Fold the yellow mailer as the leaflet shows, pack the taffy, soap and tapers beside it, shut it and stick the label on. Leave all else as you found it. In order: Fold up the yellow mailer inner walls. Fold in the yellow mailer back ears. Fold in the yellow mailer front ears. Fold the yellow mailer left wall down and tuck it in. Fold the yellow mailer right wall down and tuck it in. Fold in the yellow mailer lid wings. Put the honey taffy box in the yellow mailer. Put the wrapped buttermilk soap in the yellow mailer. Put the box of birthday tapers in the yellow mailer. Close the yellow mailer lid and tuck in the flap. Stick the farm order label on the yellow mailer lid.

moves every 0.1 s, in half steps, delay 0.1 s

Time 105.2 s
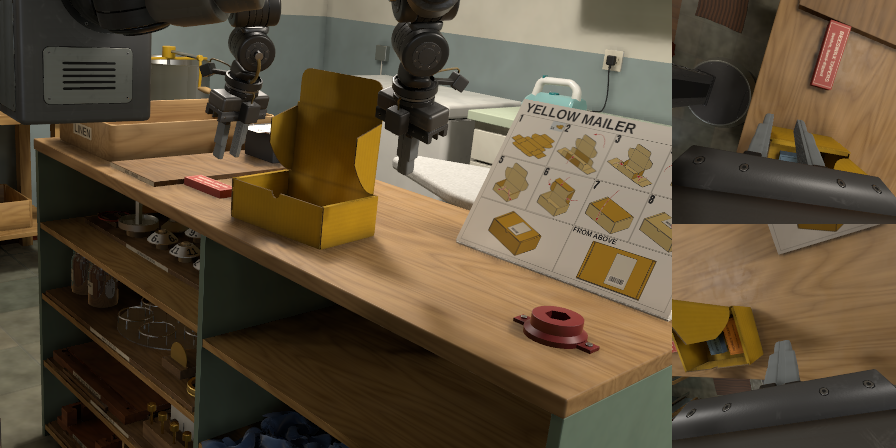C516 R539570573503594533571521433000e538486492 L459583635481597517569501572030e443480662

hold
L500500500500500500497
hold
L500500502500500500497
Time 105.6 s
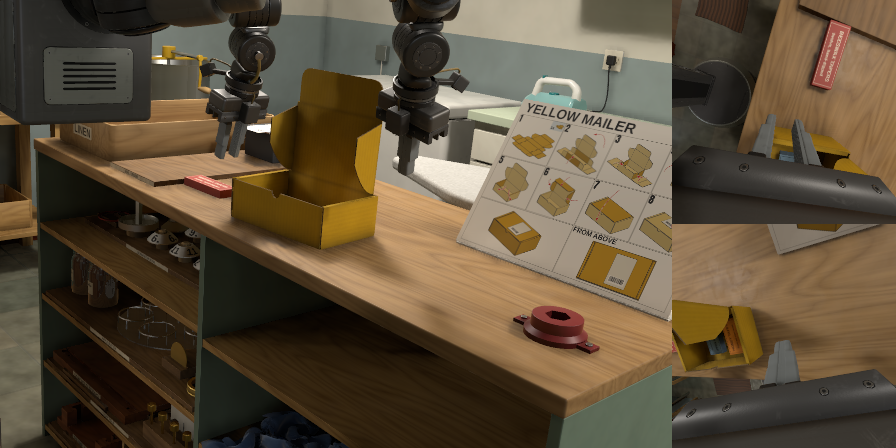C516 R540570573503594533571521433000e538486492 L460583635481597518569500572024e443480662

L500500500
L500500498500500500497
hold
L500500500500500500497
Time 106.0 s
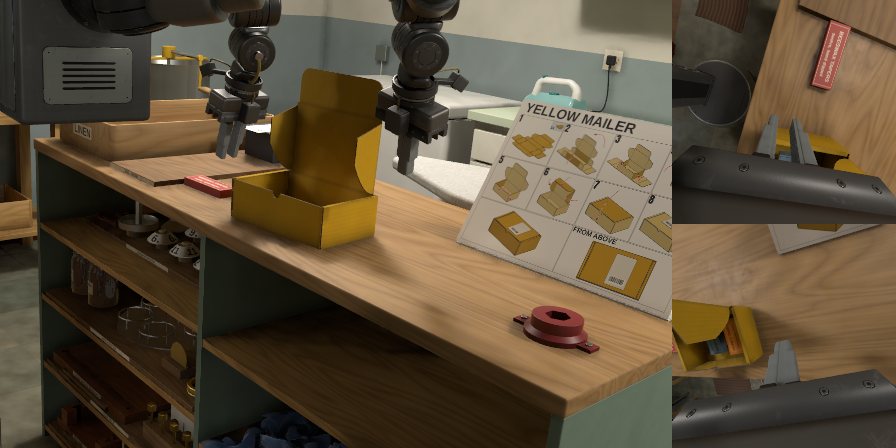C516 R540570573503594533571521433000e538486492 L460583635481597518569501572018e443480662

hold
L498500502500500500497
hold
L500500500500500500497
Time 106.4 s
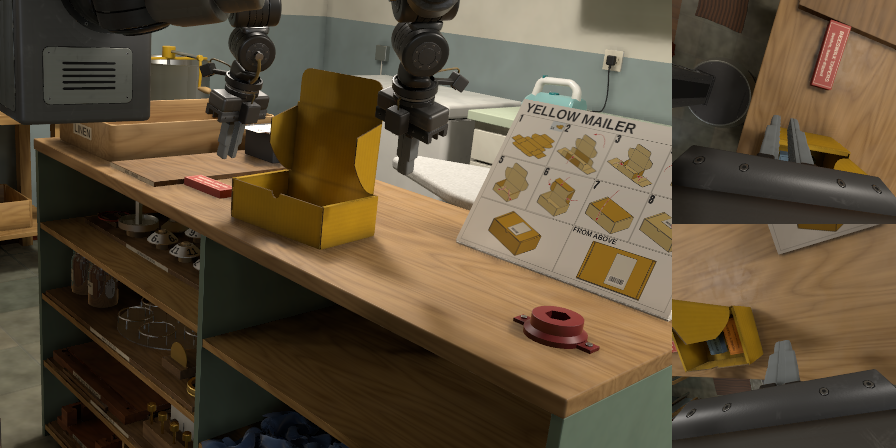C516 R540570573503594533571521433000e538486492 L459583635481597518569501572012e443480662

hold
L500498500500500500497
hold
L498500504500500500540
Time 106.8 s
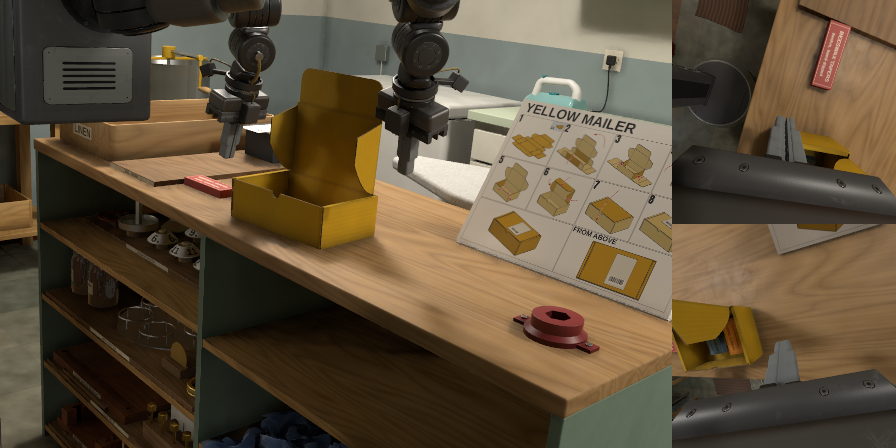C516 R540570573503594533571521433000e538486492 L460583635481597518569501572000e443480662

L490504531500502500540
L477508565500502500540
L469510590500502500538
L467510598500502500500
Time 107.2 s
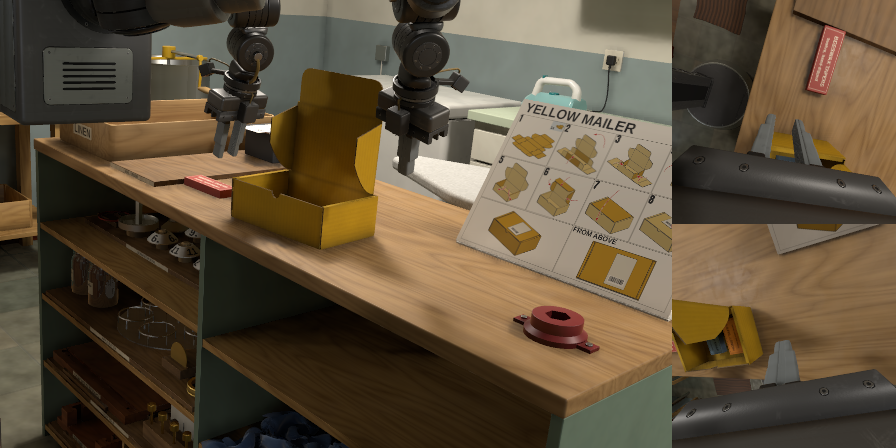C516 R540570573503594533571521433000e538486492 L458584640481597518570501572032e440481666

L467510596500504498500e442498556
L469508594e442496550
L469508592502504500500
L471508590
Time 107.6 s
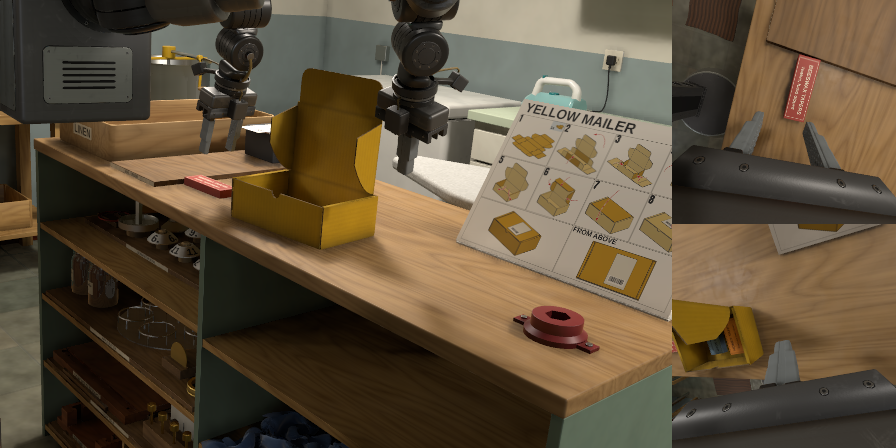C516 R540570573503594533571521433000e538486492 L452586659482597518571500570056e428481677

L480506561500502500500
L490502529
hold
hold
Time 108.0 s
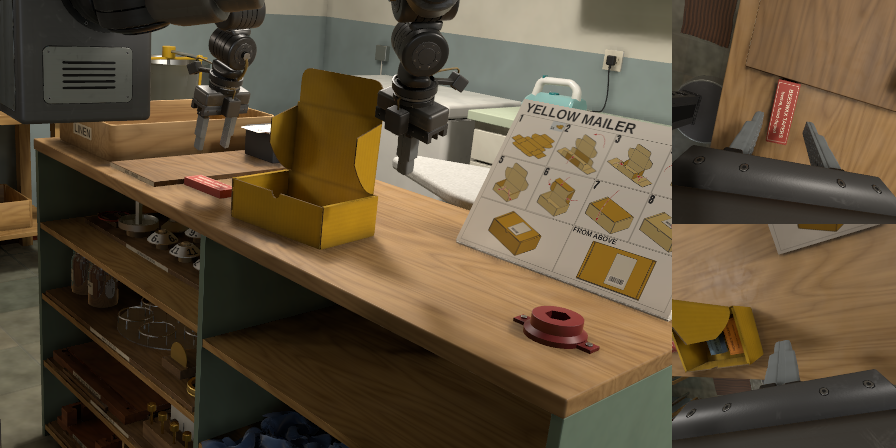C516 R539570573503594533571521433000e538486492 L447587672482597518572501570056e420481683

hold
hold
hold
L500502502
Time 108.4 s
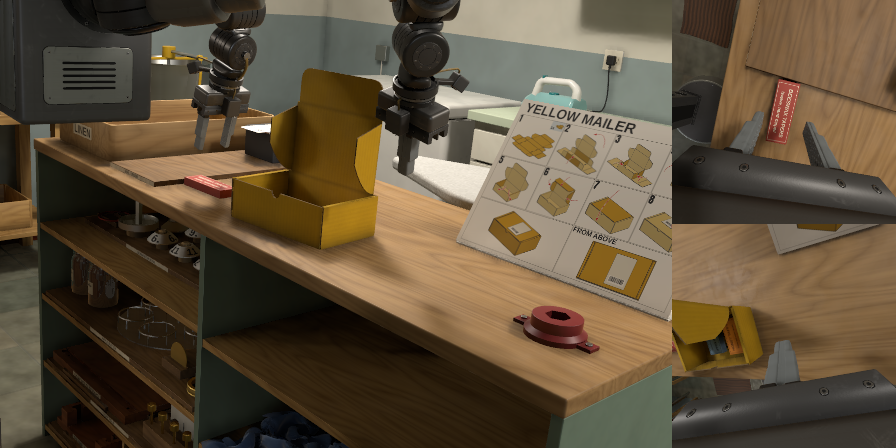C516 R540570573503594533571521433000e538486492 L448587672482597519572500570056e420481683

hold
L500500500
hold
hold
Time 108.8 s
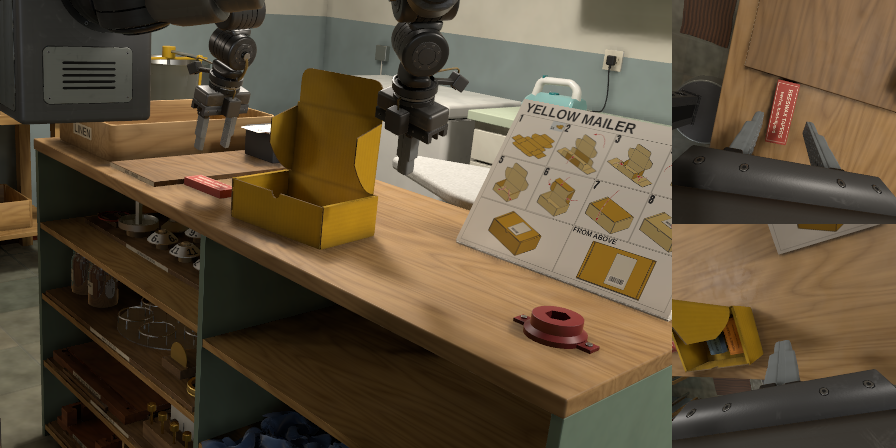C516 R540570573503594533571521433000e538486492 L448587672482597518572500570056e420482683

hold
L500536500
L500572502
L498594502e511586509
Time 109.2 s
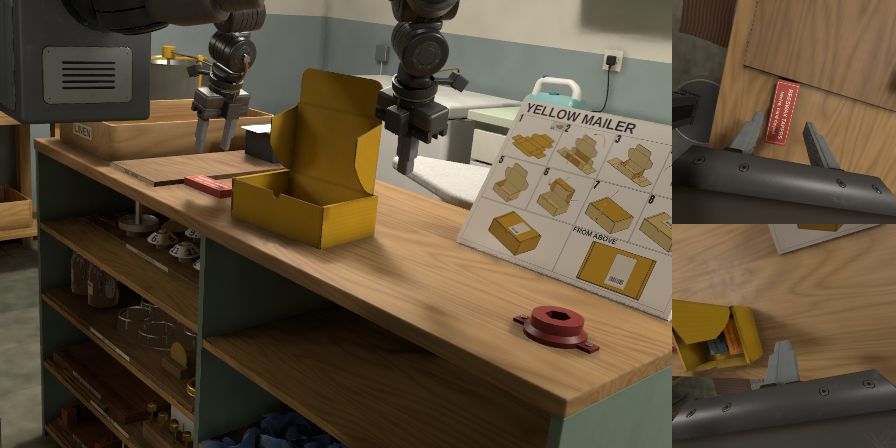C516 R539570573503594533571521433000e538486492 L448591672482597519572500570056e421483683

L498584502e508582507
L498568500
L500546500
L500524500e498528504
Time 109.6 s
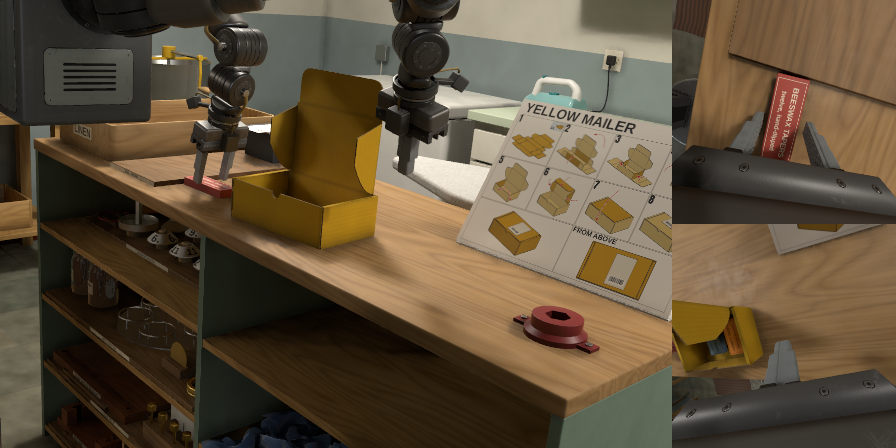C516 R540570573503594533571521433000e538486491 L448606672482597518572501570056e423498684

L500508498
hold
L500500500500500500497
hold
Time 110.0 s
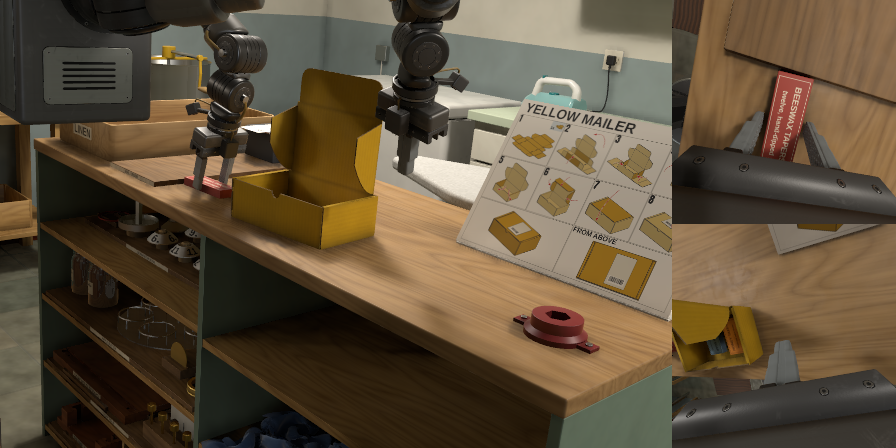C516 R540570573503594533571521433000e538486492 L447609672482597519572500570056e423501685

hold
L500500500500500500497
hold
L500500500500500500497
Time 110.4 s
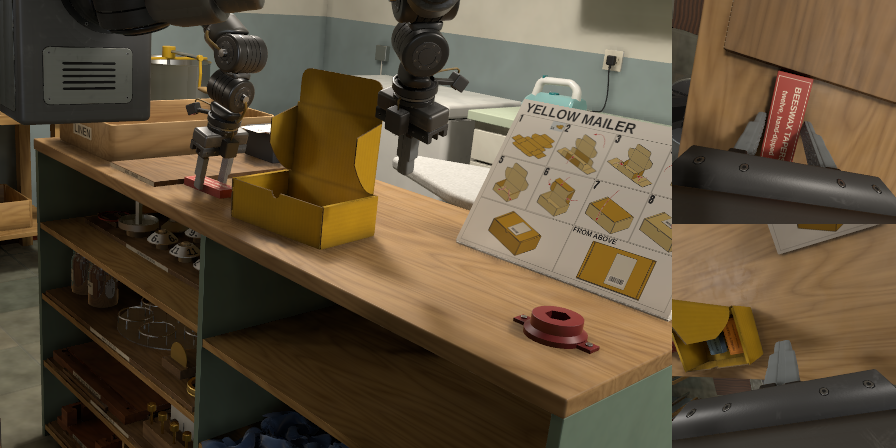C516 R540570573503594533571521433000e538486492 L448609672482597519572500570050e423501685

hold
L500500500500500498497
hold
L498500500500500500497
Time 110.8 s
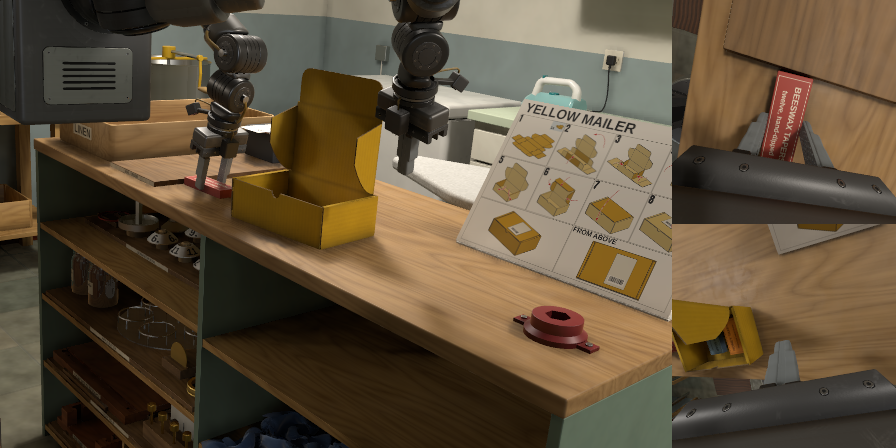C516 R540570573503594533571521433000e538486492 L448609672482597519572500570045e423501685

hold
L500500500
L500496500
L502482498
L502460496
